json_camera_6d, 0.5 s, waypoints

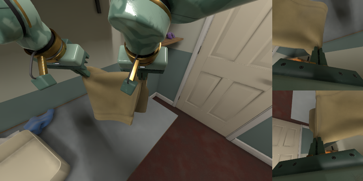R 21 -50 317, 6 26 96, -99 -7 8, 3. L -185 -62 329, 7 26 96, -99 -6 9, 4. Base. Head 0 40. Camera 555, 0 -77 -64
{"right": {"position": [0.021, -0.050, 0.317], "rotation": [-0.092, 0.962, -0.255, -0.994, -0.073, 0.081], "gripper": 0.003}, "left": {"position": [-0.185, -0.062, 0.329], "rotation": [-0.078, 0.964, -0.254, -0.994, -0.057, 0.088], "gripper": 0.004}, "base": [0.000, 0.000, 0.000], "head": [0.001, 0.698]}

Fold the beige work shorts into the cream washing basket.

{"right": {"position": [0.020, -0.050, 0.316], "rotation": [-0.090, 0.963, -0.254, -0.994, -0.071, 0.082], "gripper": 0.001}, "left": {"position": [-0.185, -0.062, 0.328], "rotation": [-0.076, 0.965, -0.252, -0.995, -0.056, 0.087], "gripper": 0.000}, "base": [-0.005, -0.001, 0.148], "head": [0.001, 0.698]}
